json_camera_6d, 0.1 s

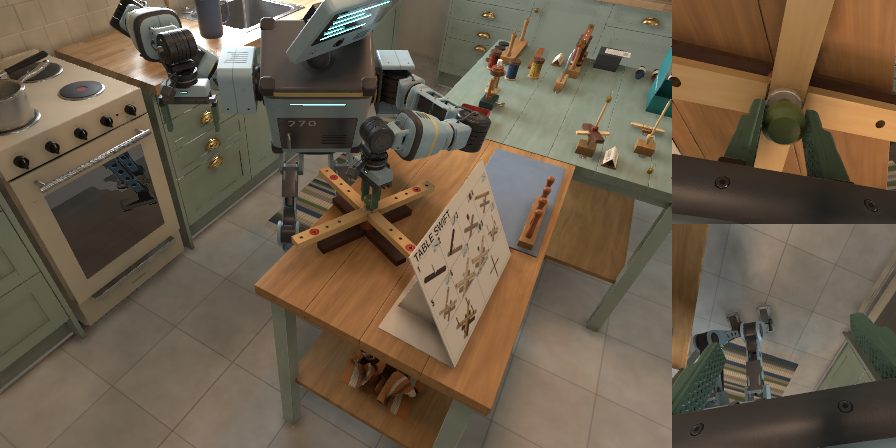R -374 -257 1164, -3 75 67, -100 2 -6, 110. L 94 -65 1230, -3 75 66, -55 -57 62, 33. Base. Camera 1661, 3 -75 -67
{"right": {"position": [-0.374, -0.257, 1.164], "rotation": [0.055, 0.666, -0.744, -0.998, 0.015, -0.061], "gripper": 0.110}, "left": {"position": [0.094, -0.065, 1.230], "rotation": [-0.837, 0.341, -0.429, -0.547, -0.568, 0.615], "gripper": 0.033}, "base": [0.000, 0.000, 0.000]}

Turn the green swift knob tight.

{"right": {"position": [-0.374, -0.257, 1.163], "rotation": [0.055, 0.666, -0.744, -0.998, 0.015, -0.061], "gripper": 0.110}, "left": {"position": [0.094, -0.064, 1.231], "rotation": [-0.837, 0.343, -0.427, -0.547, -0.562, 0.620], "gripper": 0.044}, "base": [0.000, 0.000, 0.000]}
